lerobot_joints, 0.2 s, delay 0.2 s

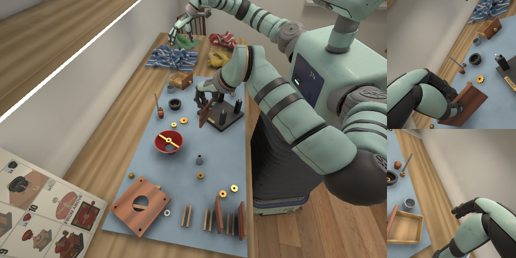R joints 75 83 -36 100 112 -91 49, 568 -321 202, 0 0 -100, 97 25 0, 81, tips 13 -10 103, 18 89 104, 3 90 105. L joints 98 70 -57 112 113 -84 55, 516 125 200, 0 2 -100, -79 61 1, 3, tips 13 -30 104, 18 -46 105, 3 -45 105. Torso joints 180. Camera 598 555 594, -6 -65 -76, -100 9 0
{"right_j1.pos": 75.1, "right_j2.pos": 82.9, "right_j3.pos": -36.3, "right_j4.pos": 99.5, "right_j5.pos": 111.9, "right_j6.pos": -91.0, "right_j7.pos": 48.7, "right_grip.pos": 100, "right_thumb_x.pos": 12.6, "right_thumb_y.pos": -10.3, "right_thumb_z.pos": 103.3, "right_index_x.pos": 17.8, "right_index_y.pos": 89.0, "right_index_z.pos": 104.3, "right_middle_x.pos": 3.4, "right_middle_y.pos": 89.6, "right_middle_z.pos": 105.3, "left_j1.pos": 97.5, "left_j2.pos": 70.1, "left_j3.pos": -57.5, "left_j4.pos": 112.3, "left_j5.pos": 112.7, "left_j6.pos": -84.4, "left_j7.pos": 54.9, "left_grip.pos": 3, "left_thumb_x.pos": 13.0, "left_thumb_y.pos": -30.5, "left_thumb_z.pos": 104.4, "left_index_x.pos": 17.8, "left_index_y.pos": -45.8, "left_index_z.pos": 105.2, "left_middle_x.pos": 2.9, "left_middle_y.pos": -45.4, "left_middle_z.pos": 105.4, "t1.pos": 179.9}

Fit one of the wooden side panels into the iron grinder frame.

{"right_j1.pos": 75.0, "right_j2.pos": 82.9, "right_j3.pos": -36.2, "right_j4.pos": 99.5, "right_j5.pos": 112.0, "right_j6.pos": -91.0, "right_j7.pos": 48.6, "right_grip.pos": 100, "right_thumb_x.pos": 12.6, "right_thumb_y.pos": -10.3, "right_thumb_z.pos": 103.3, "right_index_x.pos": 17.8, "right_index_y.pos": 89.0, "right_index_z.pos": 104.3, "right_middle_x.pos": 3.4, "right_middle_y.pos": 89.6, "right_middle_z.pos": 105.3, "left_j1.pos": 104.4, "left_j2.pos": 56.7, "left_j3.pos": -60.0, "left_j4.pos": 111.4, "left_j5.pos": 111.8, "left_j6.pos": -85.6, "left_j7.pos": 60.8, "left_grip.pos": 0, "left_thumb_x.pos": 13.9, "left_thumb_y.pos": -46.5, "left_thumb_z.pos": 98.4, "left_index_x.pos": 16.9, "left_index_y.pos": -36.3, "left_index_z.pos": 101.2, "left_middle_x.pos": 3.5, "left_middle_y.pos": -39.5, "left_middle_z.pos": 102.8, "t1.pos": 179.9}
